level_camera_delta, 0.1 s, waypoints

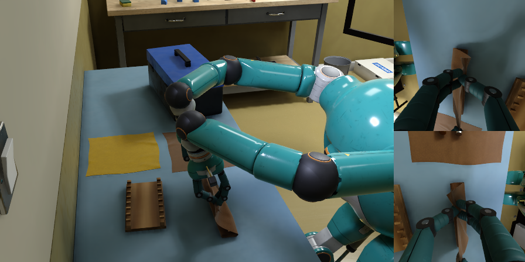R 15 691 990, 28 96 5, 94 -29 18, 0, tips 0 -8 145, 12 2 147, -12 3 146. L 48 689 824, 27 96 6, -94 28 -18, 0, tips 0 7 145, 12 -2 147, -12 -2 146. Base. Camera 788, 0 51 86, 100 0 0

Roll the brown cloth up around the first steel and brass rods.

R491503498500500498500t500521489i500482490m500486492 L493504498500500499500t500479488i500517490m500515492 B500500500
